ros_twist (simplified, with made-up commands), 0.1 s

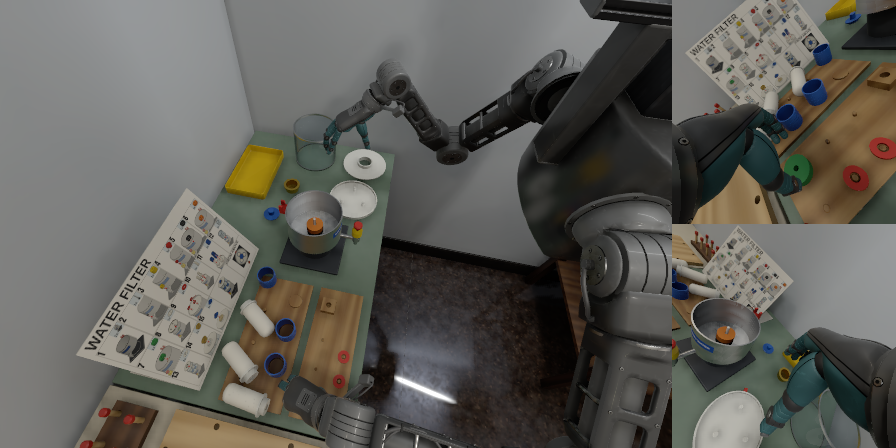R 508 -172 1033, 0 0 -100, 94 35 0, 96, tips 15 -12 123, 21 106 124, 4 106 125, -13 107 122. L 485 456 837, -1 -1 -100, -96 28 1, 64, tips 15 -7 125, 24 -86 125, 6 -86 126, -10 -40 66. Base. Camera 434 517 1638, 8 -56 -82, -98 -19 3

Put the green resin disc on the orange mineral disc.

right_twist: {linear: {x: 0.000, y: 0.000, z: 0.000}, angular: {x: 0.00, y: 0.00, z: 0.00}}
right_gripper: {position: 0.096}
right_thumb: {thumb_x: 0.000, thumb_y: 0.000, thumb_z: 0.000}
right_index: {index_x: 0.000, index_y: 0.000, index_z: 0.000}
right_middle: {middle_x: 0.000, middle_y: 0.000, middle_z: 0.000}
right_ring: {ring_x: 0.000, ring_y: 0.000, ring_z: 0.000}
left_twist: {linear: {x: -0.005, y: 0.021, z: -0.036}, angular: {x: 0.00, y: 0.00, z: 0.00}}
left_gripper: {position: 0.064}
left_thumb: {thumb_x: 0.000, thumb_y: 0.000, thumb_z: 0.000}
left_index: {index_x: 0.000, index_y: 0.000, index_z: 0.000}
left_middle: {middle_x: 0.000, middle_y: 0.000, middle_z: 0.000}
left_ring: {ring_x: 0.000, ring_y: 0.000, ring_z: 0.000}
cmd_vel: {linear: {x: 0.000, y: 0.000}, angular: {z: 0.00}}
